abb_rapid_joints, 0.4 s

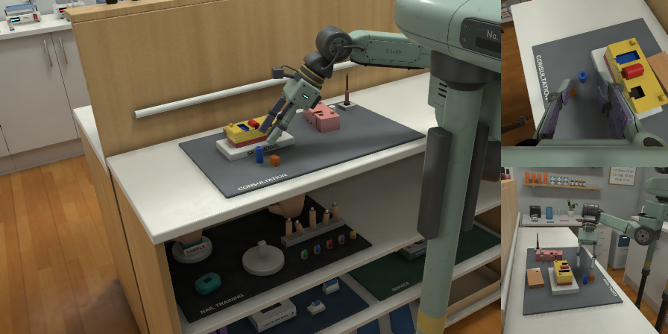R joints 48 96 -71 128 -75 63 1, 593 253 81, 10 61 -79, 99 -15 1, 43. Torso joints 578. Base. Camera -405 555 525, 87 -21 -45, -28 -96 -8
MoveAbsJ [47.6,95.9,-71.1,127.7,-74.7,63.0,1.0], vmax, fine, tool0;
g_MoveTo 43.4;
Set_torso [578.1];
Set_base [0.0,0.0,0.0];

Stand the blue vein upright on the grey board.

MoveAbsJ [49.2,93.0,-73.7,130.7,-79.0,58.4,3.4], vmax, fine, tool0;
Set_base [0.0,0.1,0.0];
